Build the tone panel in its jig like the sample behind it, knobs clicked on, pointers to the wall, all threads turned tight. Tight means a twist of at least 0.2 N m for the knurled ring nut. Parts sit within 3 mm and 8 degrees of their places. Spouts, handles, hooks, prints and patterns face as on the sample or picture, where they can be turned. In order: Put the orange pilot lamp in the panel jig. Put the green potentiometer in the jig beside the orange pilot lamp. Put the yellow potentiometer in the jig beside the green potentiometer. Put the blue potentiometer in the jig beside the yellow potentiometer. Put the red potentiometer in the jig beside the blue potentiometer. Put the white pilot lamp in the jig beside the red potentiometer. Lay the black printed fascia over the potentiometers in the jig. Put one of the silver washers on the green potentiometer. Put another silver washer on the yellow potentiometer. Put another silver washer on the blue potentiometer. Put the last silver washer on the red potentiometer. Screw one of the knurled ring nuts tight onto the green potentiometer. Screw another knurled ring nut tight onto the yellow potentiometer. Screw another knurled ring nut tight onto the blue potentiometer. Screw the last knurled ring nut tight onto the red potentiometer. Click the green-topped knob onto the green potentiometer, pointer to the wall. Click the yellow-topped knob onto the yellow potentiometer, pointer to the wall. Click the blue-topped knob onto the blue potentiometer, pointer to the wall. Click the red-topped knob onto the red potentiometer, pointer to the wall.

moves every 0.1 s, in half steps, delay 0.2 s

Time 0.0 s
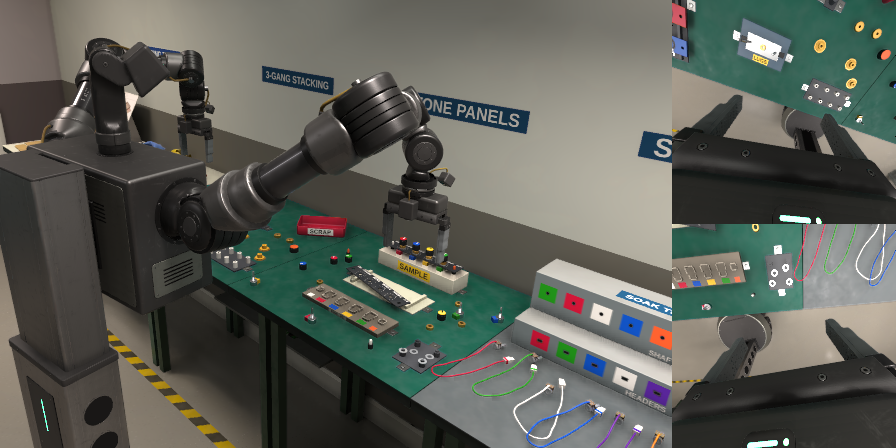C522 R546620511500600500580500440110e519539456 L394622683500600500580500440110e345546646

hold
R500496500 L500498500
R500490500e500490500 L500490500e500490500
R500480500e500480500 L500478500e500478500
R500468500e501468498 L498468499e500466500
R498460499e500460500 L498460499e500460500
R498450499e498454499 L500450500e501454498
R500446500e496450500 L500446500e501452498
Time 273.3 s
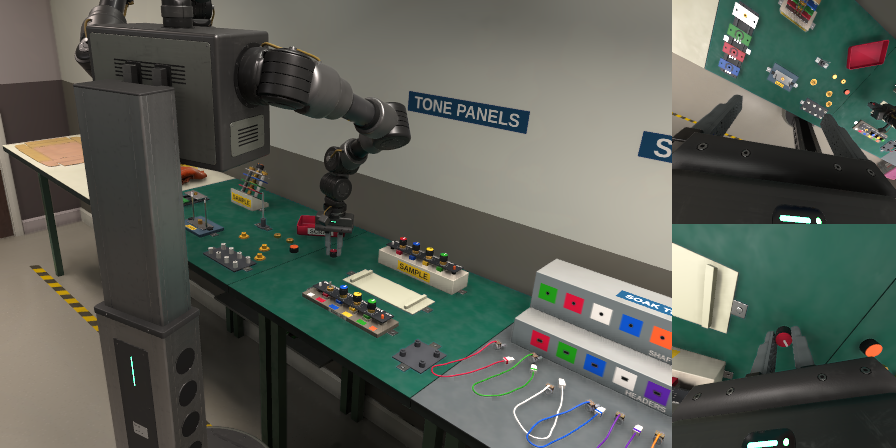C522 R505681638500600500402500518022e540574603 L393565724500600500589500454110e350489679

R497472392497542500500e544496446
R494474392498544499500e541498446
R494474392500544500500e535502444
R495478398499542502500
R497488409499542502500
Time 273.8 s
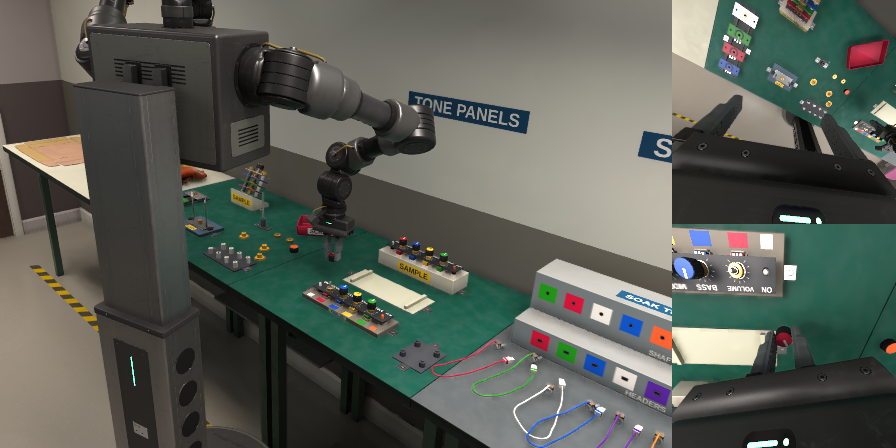C522 R505673611500600500415500552022e553573588 L393565724500600500589500454110e350489679

R497498425500542500500
R499506452498540499500
R499512474498534499500
R499512492500522500500
R500506497500510500500
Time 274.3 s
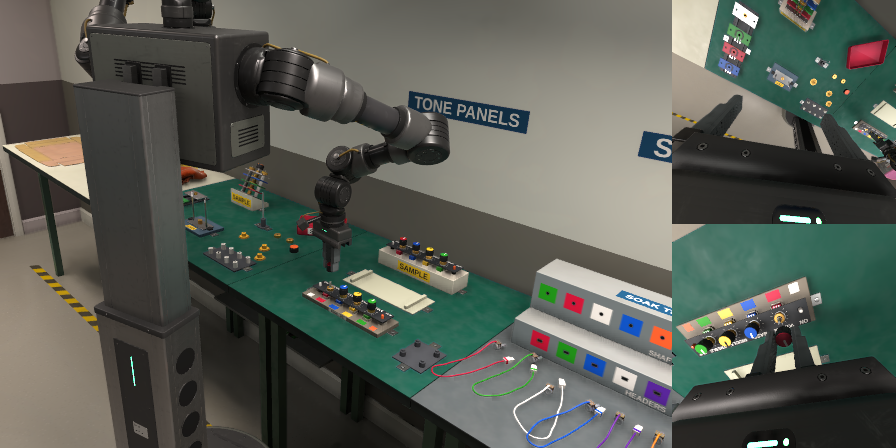C522 R504670590500600500440500580022e559575576 L394565723500600500589500454110e350489679

hold
R500502500
R500502500500500500500
hold
hold
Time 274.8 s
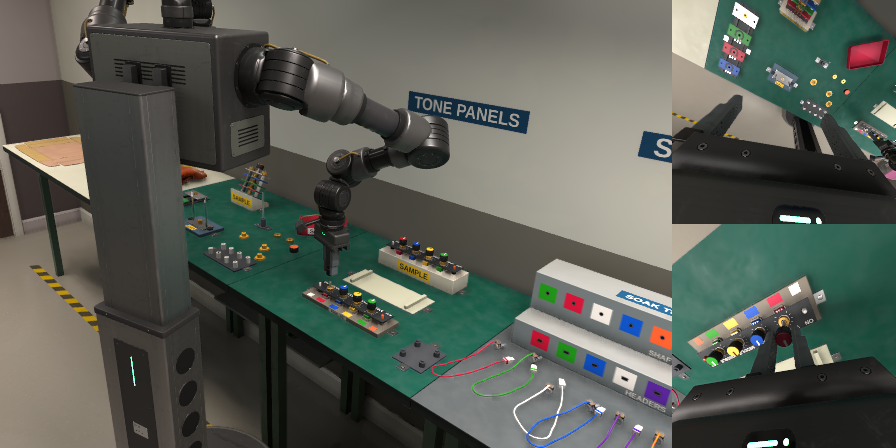C522 R504672589500600500448500586022e559577575 L393565724500600500589500454110e350489679

R500510500
R501520498
R501524498
R500522500
R500518500500502500500
R500514500
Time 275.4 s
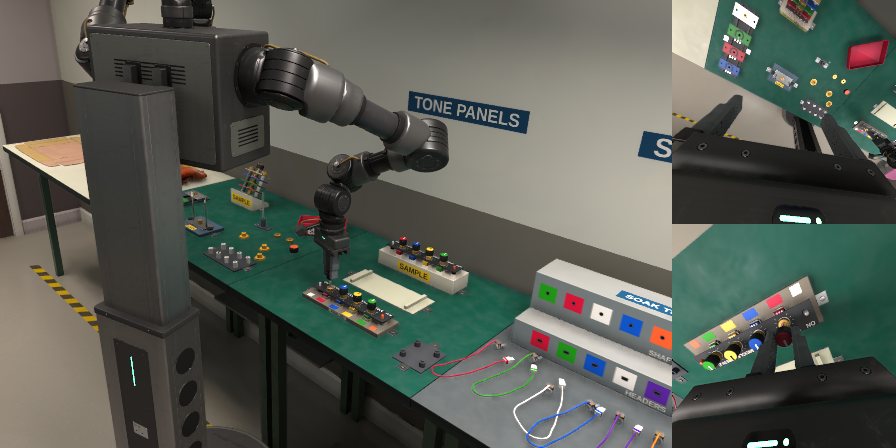C522 R504675589500600500448500586022e558579573 L393565724500600500589500454110e350489679

R500510500
R500508500
hold
hold
hold
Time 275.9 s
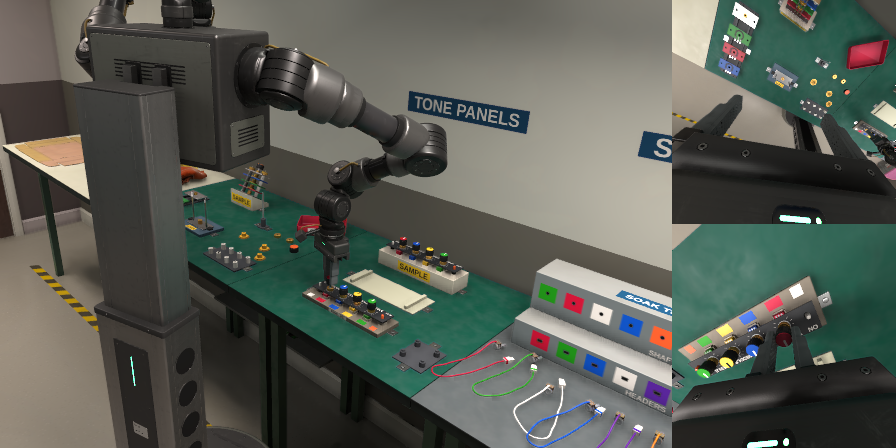C522 R504679589500600500449500586022e557581572 L393565724500600500589500454110e350489679

R500504500
R500510500
R500510500
R500508500500500500510
hold
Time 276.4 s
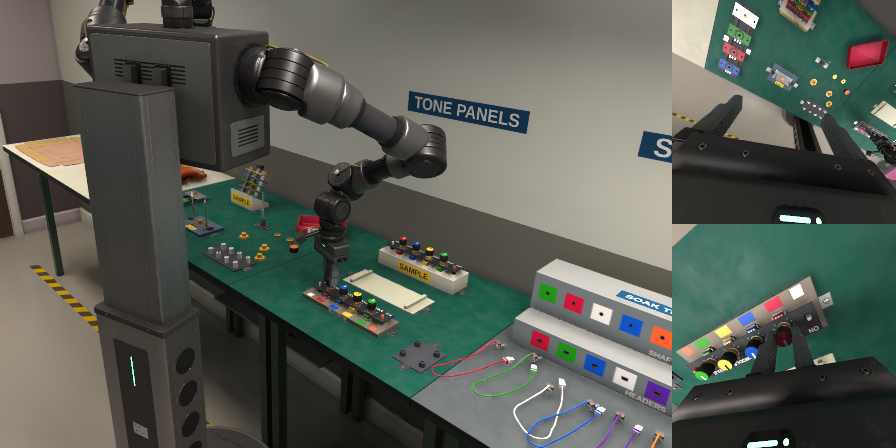C522 R504680589500600500449500586022e557582572 L393565724500600500589500454110e350489679

hold
hold
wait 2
R500490500
R500480500
R500476500
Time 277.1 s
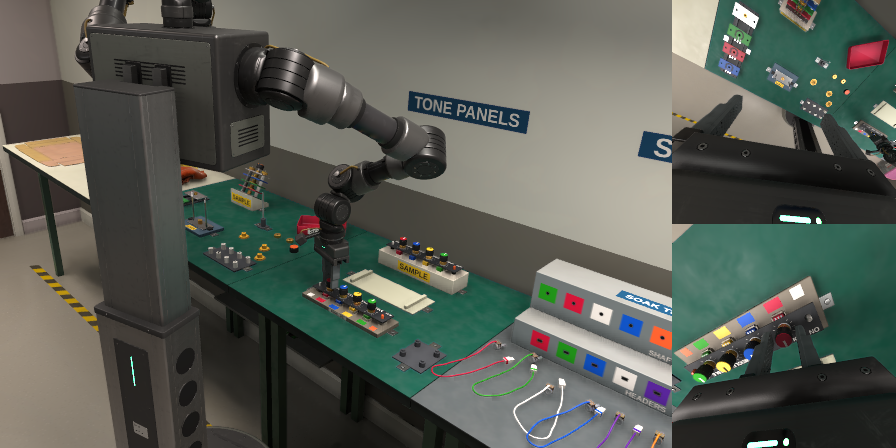C522 R504681589500600500449501586032e557582572 L393565724500600500589500454110e350489679

R500480500
R500486500
R500490500e504490505
Re502492507
hold
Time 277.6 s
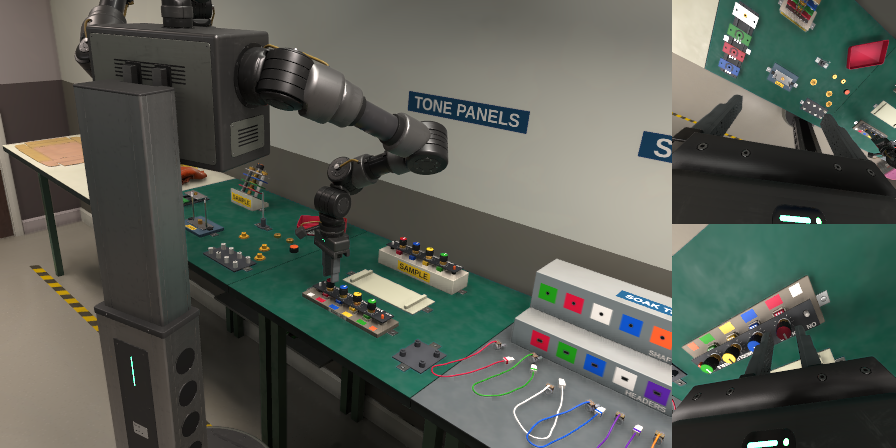C522 R504676589500600500449500586032e558580573 L393565724500600500589500454110e350489679

hold
R500500497500500500468
hold
hold
R500500500
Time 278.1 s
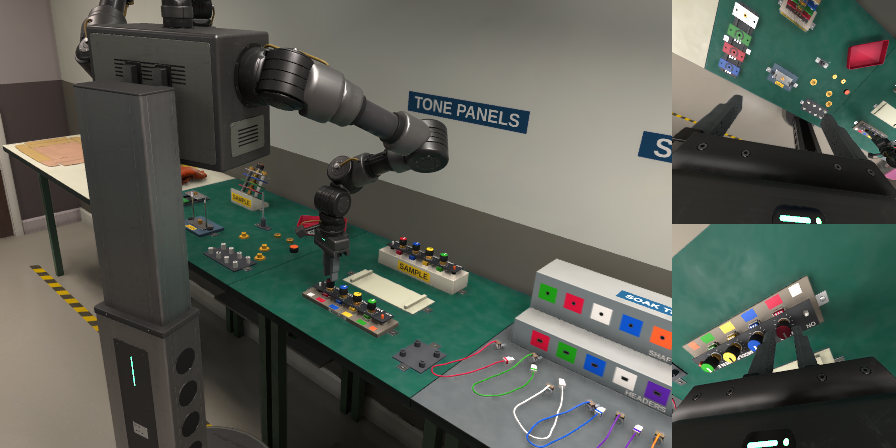C522 R504676589500600500449500586019e558579574 L393565724500600500589500454110e350489679

hold
hold
R500508500
R502516501
R502520501
R500518500
